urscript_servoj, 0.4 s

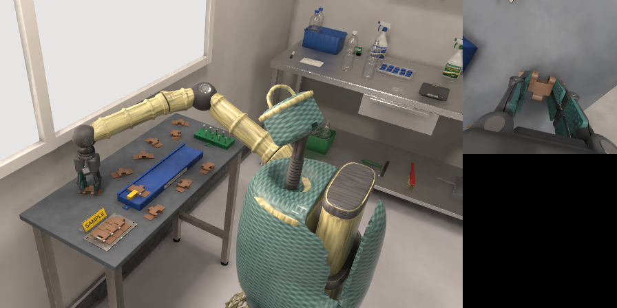R joints 114 6 68 77 117 78 -52, 793 167 25, 1 0 -100, 90 44 1, 41. Torso joints 473. Base. Camera -268 1087 1100, 38 -75 -55, -86 -50 9
servoj([1.9818, 0.1092, 1.1953, 1.3502, 2.0469, 1.3618, -0.9129])
rq_move(161)
set_torso([0.473])
set_base([0.000, 0.000, 0.0000])

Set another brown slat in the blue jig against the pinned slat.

servoj([2.0168, 0.1189, 1.2198, 1.3453, 2.0728, 1.4044, -0.9172])
rq_move(182)
set_base([0.000, 0.000, 0.0003])
